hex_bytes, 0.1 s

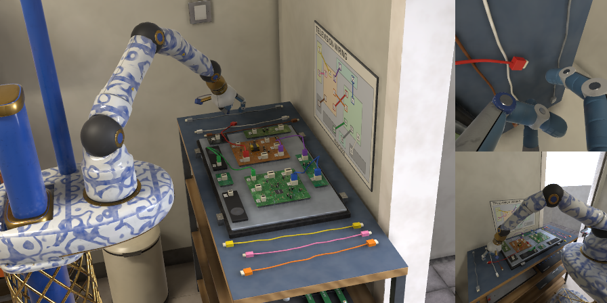R -48 993 2074, 24 84 49, 38 -54 75, 41, tips 0 28 103, 25 14 147, -25 14 147. Base. Camera 1053, -3 49 87, 100 6 0

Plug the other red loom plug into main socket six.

8037D88298257F27F6B69800800800800800800800800800800800800
